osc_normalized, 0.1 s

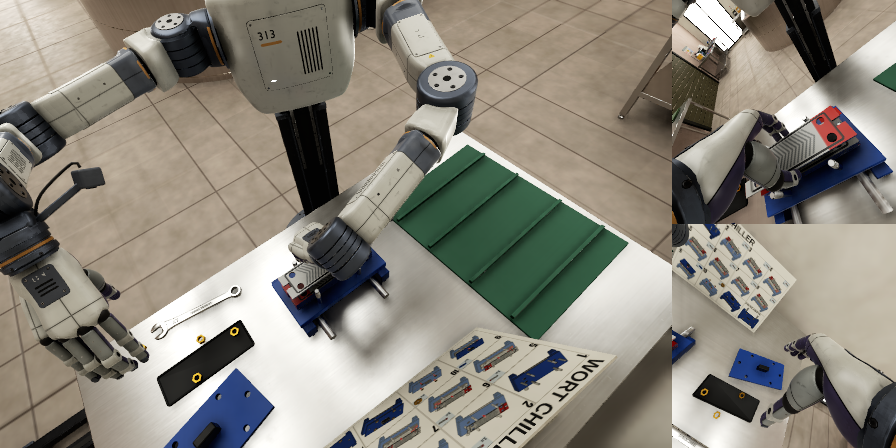R 624 -349 293, 0 0 -100, 93 37 0, 96, tips 15 -12 123, 21 106 124, 4 106 125, -13 107 122, -28 104 102. L 506 -55 109, 0 0 -100, 93 36 1, 54, tips 16 -12 125, 24 -81 125, 6 -81 125, -10 -42 56, -22 -42 51. Base. Camera 875 -59 745, -57 6 -82, 25 96 -10

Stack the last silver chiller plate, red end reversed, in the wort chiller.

[0.000, 0.000, 0.000, 0.000, 0.000, 0.000, -1.00, 0.000, 0.000, 0.000, 0.000, 0.000, 0.000, 0.000, 0.000, 0.000, 0.000, 0.000, 0.000, 0.000, 0.000, 0.000, 0.000, -0.002, -0.052, 0.000, 0.000, 0.000, 0.19, 0.000, 0.000, 0.000, 0.000, 0.000, 0.000, 0.000, 0.000, 0.000, 0.000, 0.000, 0.000, 0.000, 0.000, 0.000, 0.000, 0.000, 0.000]
